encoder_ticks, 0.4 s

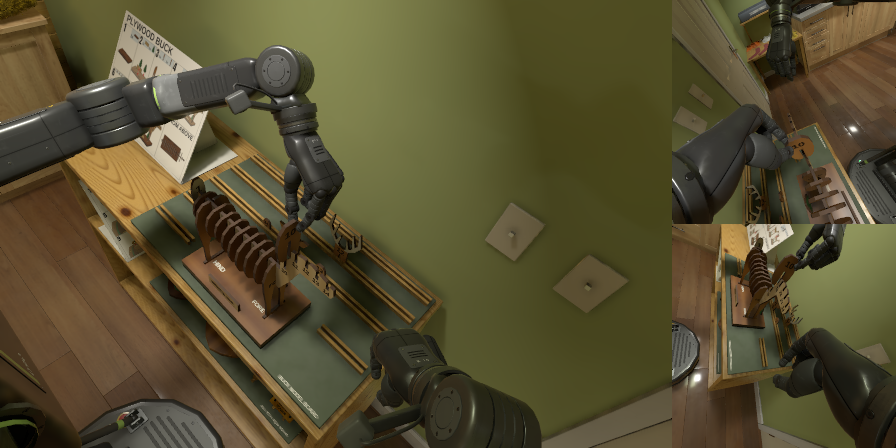R joints 79 85 -61 110 113 -75 -29, 375 -353 1155, 0 0 -100, 58 82 0, 5, tips 15 32 125, 16 61 125, 6 44 74, -10 41 66, -21 39 60. L joints 89 4 -61 62 107 -87 -22, 454 -102 1202, -29 -5 -96, -4 100 -4, 0, tips 15 -39 124, 16 -56 126, 7 -45 64, -10 -42 57, -22 -42 52. Torso joints 378. Base. Camera 145 -382 1703, 54 36 -76, 68 -72 14
2944,3018,1358,3299,3334,1198,1715,5,15,32,125,16,61,125,6,44,74,-10,41,66,-21,39,60,3057,2093,1354,2749,3263,1060,1798,0,15,-39,124,16,-56,126,7,-45,64,-10,-42,57,-22,-42,52,378,0,0,2048

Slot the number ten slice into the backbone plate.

2944,3018,1358,3299,3334,1198,1715,6,15,32,125,16,61,125,7,44,73,-10,41,66,-21,39,60,3029,2101,1348,2769,3250,1076,1793,0,16,-46,122,17,-49,123,7,-45,65,-10,-41,58,-21,-42,52,378,0,0,2048
